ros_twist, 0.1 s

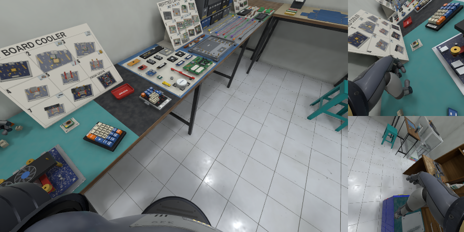R 109 -700 1008, 0 0 -100, 53 -85 0, 96, tips 15 -12 123, 21 106 124, 4 106 125, -13 107 122, -28 104 102. L 256 653 917, 0 -1 -100, -93 36 -1, 12, tips 17 -28 106, 18 -66 108, 6 -43 74, -10 -40 66, -21 -39 60. Base. Camera 124 12 1336, 61 10 -78, 16 -99 0

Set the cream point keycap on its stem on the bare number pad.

right_twist: {linear: {x: 0.000, y: 0.000, z: 0.000}, angular: {x: 0.00, y: 0.00, z: 0.00}}
right_gripper: {position: 0.096}
right_thumb: {thumb_x: 0.000, thumb_y: 0.000, thumb_z: 0.000}
right_index: {index_x: 0.000, index_y: 0.000, index_z: 0.000}
right_middle: {middle_x: 0.000, middle_y: 0.000, middle_z: 0.000}
right_ring: {ring_x: 0.000, ring_y: 0.000, ring_z: 0.000}
right_little: {little_x: 0.000, little_y: 0.000, little_z: 0.000}
left_twist: {linear: {x: -0.060, y: 0.267, z: -0.026}, angular: {x: -0.01, y: 0.00, z: 0.41}}
left_gripper: {position: 0.012}
left_thumb: {thumb_x: 0.000, thumb_y: 0.000, thumb_z: 0.000}
left_index: {index_x: 0.000, index_y: 0.000, index_z: 0.000}
left_middle: {middle_x: 0.000, middle_y: 0.000, middle_z: 0.000}
left_ring: {ring_x: 0.000, ring_y: 0.000, ring_z: 0.000}
left_little: {little_x: 0.000, little_y: 0.000, little_z: 0.000}
cmd_vel: {linear: {x: 0.000, y: 0.000}, angular: {z: 0.00}}
